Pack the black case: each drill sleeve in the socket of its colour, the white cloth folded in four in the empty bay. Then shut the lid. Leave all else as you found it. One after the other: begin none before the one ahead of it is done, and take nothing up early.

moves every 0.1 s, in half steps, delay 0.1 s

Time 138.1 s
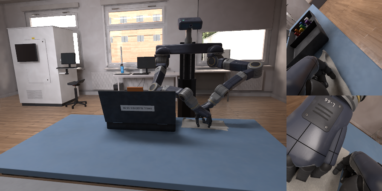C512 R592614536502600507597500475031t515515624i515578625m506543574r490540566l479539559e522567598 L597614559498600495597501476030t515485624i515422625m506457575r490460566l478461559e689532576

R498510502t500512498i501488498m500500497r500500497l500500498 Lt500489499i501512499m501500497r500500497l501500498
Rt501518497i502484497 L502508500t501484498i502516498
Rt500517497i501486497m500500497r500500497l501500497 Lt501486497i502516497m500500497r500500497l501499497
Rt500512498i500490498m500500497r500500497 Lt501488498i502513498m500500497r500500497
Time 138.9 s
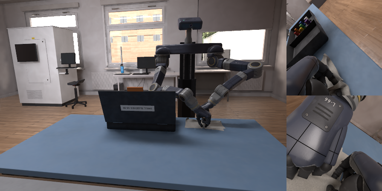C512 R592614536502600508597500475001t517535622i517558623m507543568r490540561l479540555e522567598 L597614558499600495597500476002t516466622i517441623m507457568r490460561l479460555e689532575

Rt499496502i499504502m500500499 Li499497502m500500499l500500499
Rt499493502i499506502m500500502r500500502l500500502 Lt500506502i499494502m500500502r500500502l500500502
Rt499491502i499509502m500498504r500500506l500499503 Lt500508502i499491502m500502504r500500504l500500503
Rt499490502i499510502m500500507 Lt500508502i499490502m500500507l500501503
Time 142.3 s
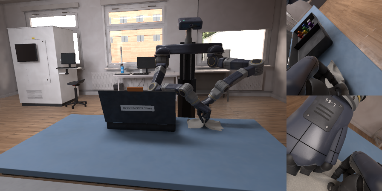C512 R592607536502600508597500475000t516541622i516556624m506545563r490543556l478542551e521565597 L597606558499600495597500476000t516460622i516445624m507455563r490457556l478458551e690527576

R500452502 L498454504e502470498
R498428502i502490497e489470481 L500428502e506458502
R498412502 L500412502e508452504
R498404502i502489496e497476486 L498404502e506448506
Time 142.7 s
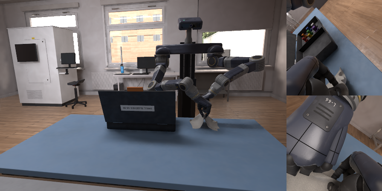C512 R592595536502600507597500475000t516541623i516557624m506545563r490543556l478542551e519562595 L597595558499600494597500476000t516460622i516445624m507455563r490457556l478458551e691521576

R498404502t500511496e498460474 L496404502e504450506
R492404502e490448471 L490406503e498452504
R480408503e489452477 L480410503e488454497
R456426503500498500500e479466489 L454426505500498500500e467460480
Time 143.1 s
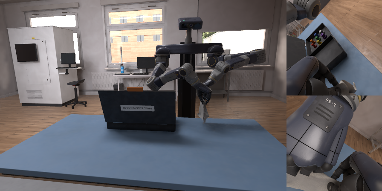C512 R591574536502600507597500475000t516541623i516557624m506545563r490543556l478542551e518553590 L596574558499600494597500476000t516460622i516445624m507455563r490457556l478458551e692509578

R432444502500496500500 L430444502e446464465
R414468503 L410468503500496500500e427474454
R406486504502496500500 L402486504500496500500e417482453
R404498504502494500500 L402496504500496500500e413486457
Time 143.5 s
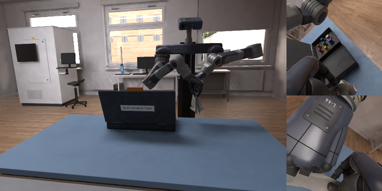C512 R576564536502600507597500477000t516541623i516557624m506545563r490543556l478542551e511548590 L580564559499600494598499479000t516460622i516445624m507455563r490457556l478458551e682501571

R406500504500494500500 L404500504500494500500e412488463
R408504504500496500500 L404504504e408496468
R412510503500496500500 L408510506498496500500e408504474
R422526505 L420526507e423510481
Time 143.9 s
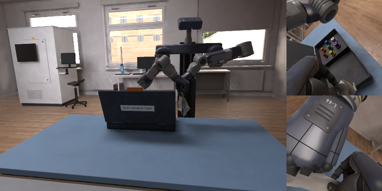C512 R556565536502600508598499481000t516541623i516557624m506545563r490543556l478542551e502549595 L559564559500600495598499481000t516460622i516445624m507455563r490457556l478458551e662498563

R434542508500498502500 L434544508500498502500e431522484
R448554509 L448556507
R460560508 L460562508
R466562508 L466564508
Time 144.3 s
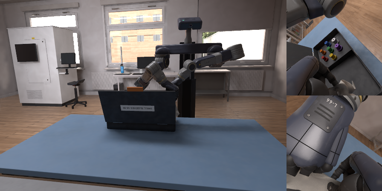C512 R542574538502600508598500482000t516541623i516557624m506545563r490543556l478542551e497553602 L545574561500600495599499483000t516460622i516445624m507455563r490457556l478458551e646502560

R464562508 L464562508e452536495
R460560508500500500500 L463560510t501490497
R459558511 L459558511
R457556511 L457558511
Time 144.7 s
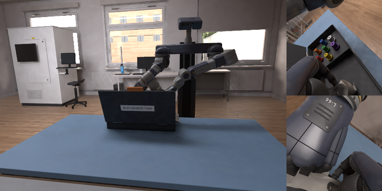C512 R533588539502600508598499482000t516541623i516557624m506545563r490543556l478542551e495559608 L536588562500600495598499483000t516460623i516445624m507455563r490457556l478458551e636510559

R457556511 L457556511i502511496e448536507
R457554511e497512510 L457554511t501490496e446536509
R455548511e493504514 L457548511e449540513
R453540511e491500513 L455540511e451540515
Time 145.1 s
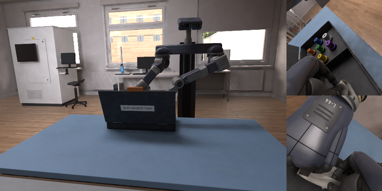C512 R523600541502600508598499483000t516541623i516557624m506545563r490543556l478542551e494563613 L526600564500600495599499483000t516460623i517445624m507455563r490457556l478458551e625518560

R455534511e493500508 L455534511t501489496
R459526511e492498504 L459526511
R464520508 L465520510
R480510505 L480510507
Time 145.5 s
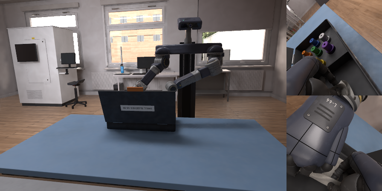C512 R513608543502600508598499482000t516541623i516557624m506545563r490543556l478542551e492563616 L516608566500600495598499483000t516460623i517445624m507455563r490457556l478458551e614526564

hold
hold
hold
hold
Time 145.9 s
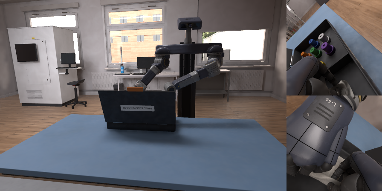C512 R511609544502600508598500482000t516541623i516557624m506545563r490543556l478542551e492563616 L515609567500600495599499483000t516460623i517445624m507455563r490457556l478458551e612527565

L502500502
hold
R504498502
hold
hold
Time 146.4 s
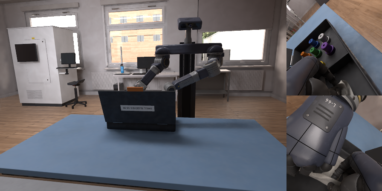C512 R512609544502600508598500482000t516541623i516557624m506545563r490543556l478542551e492563616 L515609567500600495599499483000t516460623i517445624m507455563r490457556l478458551e612527565

hold
Rt500509497i501490497m500500501r500500501 Lt500491497i501509497r500500501l500500501
Rt500501499i500497499m500498503r500499504l500500502 Lt500499499i500502499m500502503r500501502l500500503
Rt499491501i499505501m500500506r500498508l501498504 Lt499508501i499494501m499500506r500501505l501502506
Rt499488501i499508501m500499507r500499506l501498505 Lt500511501i499491501m499501507r500502505l501502505
Rt499489501i499508501l500499503 Lt500511502i499490502
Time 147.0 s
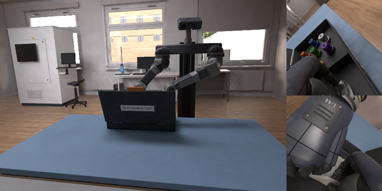C512 R512609544502600508598500482000t516539623i516557624m506543566r490541560l478541553e492563616 L515609567500600495599499483000t516461623i516444624m507457566r490458558l478459554e612527565

Rt500494501m500500502r500500502l500500502 Lt500505501i499495501m500500502r500500502l500500502
Rt500498500i500501500m500500502r500500502l500500502 Lm500500502r500500502l500500502
Rm500500502 Lm500500502r500500502
R502488502t500501500m500500502r500500502l500500502 L504486502m500500502r500500502
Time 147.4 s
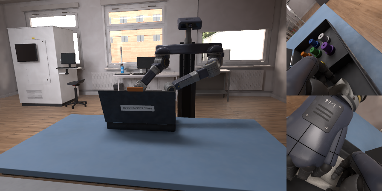C512 R512609544502600508598500482011t515529624i515565625m506544571r490541564l478540557e492563616 L515609567500600495599499483010t515471624i515435626m506456571r490459563l478460558e612527565

R502468502m500500502r500499501 L508466502m500500502r500500502l501500501
R502442502m500500502r500499501 L516442499m500500502
R502420500500502500500l501499501e496486492 L524422499498498500500r500501501l500501501e527444486
R502430502500504500500e487476491 L522432501r500501501e527462488
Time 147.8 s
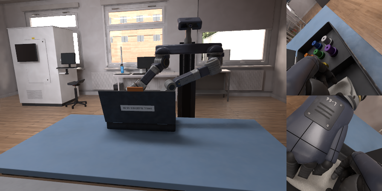C512 R512602544502600508598500482010t515529624i515565625m506543573r490540566l478540559e491562616 L516602566500600495599499483010t515471624i515435626m506457573r490459565l479460559e614523564

R502466502 L512466501e520514493
R500492502e496492496 Le516550497
Ll501500500e512562501
Le512562505
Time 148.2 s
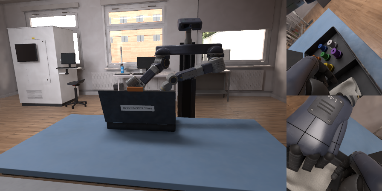C512 R511593544502600508598500481010t515530624i515565625m506543574r490540566l479539560e489559615 L519593567500600494599499483010t515471624i515435626m506457574r490460566l478461560e619523562

Le506562508
Le505562512
Le503562516
Le499560520
